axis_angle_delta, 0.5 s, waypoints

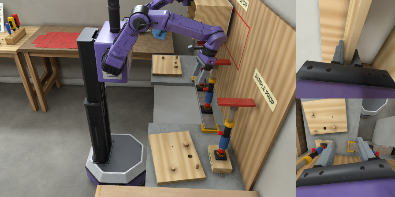R 494 -311 1185, -24 -7 -97, -26 97 0, 59. L 563 253 1409, 100 1 -1, -1 1 -100, 13. Base. Camera 283 -1321 1808, -2 80 -60, 100 4 1

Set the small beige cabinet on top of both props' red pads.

right position: -0.2 -0.1 0.1; rotation: 0.62 -0.78 -0.07 0.1
left position: 0.2 -20.1 -1.0; rotation: -0.12 -0.97 -0.20 2.3; gripper: 0.0
base: 0.0 0.0 0.0
